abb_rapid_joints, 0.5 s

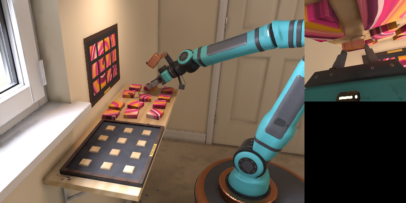R joints 34 -22 136 45 19 -53, 512 -246 885, 76 -24 -60, 31 95 0, 54. Camera 495 991 1372, 1 -91 -42, -100 -1 0
MoveAbsJ [34.2,-21.6,136.4,44.6,18.7,-53.1], vmax, fine, tool0;
g_MoveTo 53.9;

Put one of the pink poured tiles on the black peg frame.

MoveAbsJ [17.2,-27.3,137.4,1.9,15.7,-2.1], vmax, fine, tool0;
g_MoveTo 43.9;
